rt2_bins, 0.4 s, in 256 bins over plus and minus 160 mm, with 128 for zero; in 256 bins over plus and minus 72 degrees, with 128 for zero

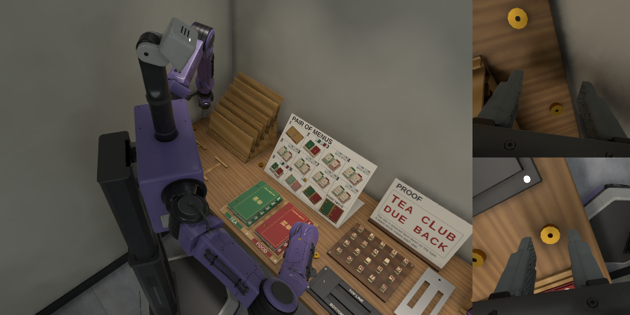R 409 -266 45, 0 0 -100, -98 -22 0, 38. L 242 650 90, -7 24 -97, -3 97 25, 62. Base. Camera 67 -757 1177, 17 68 -72, 97 -24 0

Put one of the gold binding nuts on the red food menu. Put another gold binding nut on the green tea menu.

0 128 128 128 128 128 128 152 134 133 137 138 138 102 86 128 128 128
